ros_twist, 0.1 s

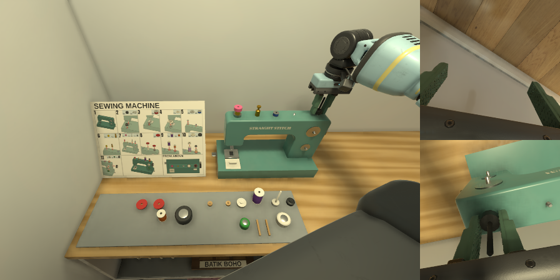R 504 -578 1035, 0 1 -100, 36 93 1, 24. L 46 355 372, 3 12 -99, -100 1 -3, 110. Base. Head -22 43. Camera 151 -31 1390, 68 -27 -68, -38 -93 0

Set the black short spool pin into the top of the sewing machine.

right_twist: {linear: {x: 0.000, y: 0.001, z: -0.014}, angular: {x: 0.00, y: 0.00, z: 0.00}}
right_gripper: {position: 0.015}
left_twist: {linear: {x: 0.000, y: 0.000, z: 0.000}, angular: {x: 0.00, y: 0.00, z: 0.00}}
left_gripper: {position: 0.110}
cmd_vel: {linear: {x: 0.000, y: 0.000}, angular: {z: 0.00}}
head: {pan: 0.00, tilt: 0.00}
